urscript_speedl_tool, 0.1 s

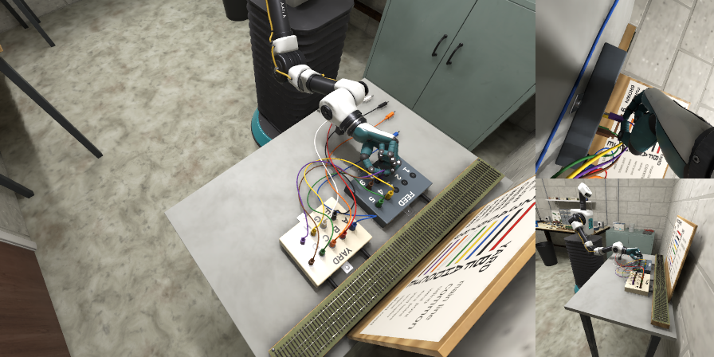R 260 615 329, 0 26 -96, 99 -11 -3, 0, tips 17 38 106, 19 54 108, 7 45 63, -10 43 55, -22 42 51. Base. Camera 694, -4 88 47, 100 5 0

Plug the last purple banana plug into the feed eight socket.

speedl(in_tool([0.000, 0.000, 0.000, 0.00, 0.00, 0.00]), a=5)
rq_move(255)
set_thumb([0.000, 0.020, -0.010])
set_index([0.000, -0.010, -0.010])
set_middle([0.000, 0.000, 0.000])
set_ring([0.000, 0.000, 0.000])
set_little([0.000, 0.000, 0.000])
set_base([0.000, 0.000, 0.00])
